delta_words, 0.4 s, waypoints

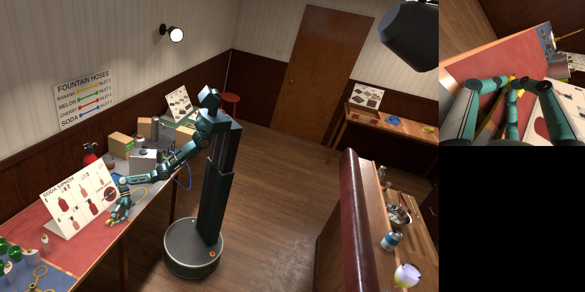R -424 1343 1129, -24 49 -83, -89 -45 -1, 10, tips 0 -17 151, 5 3 146, -14 8 151. Base. Camera 2223, 9 53 84, 99 -16 0

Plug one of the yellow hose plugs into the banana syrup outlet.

R right 2 up 19 near 2 tipright 1 close 10t500511496i497498499m513493494 B500500500
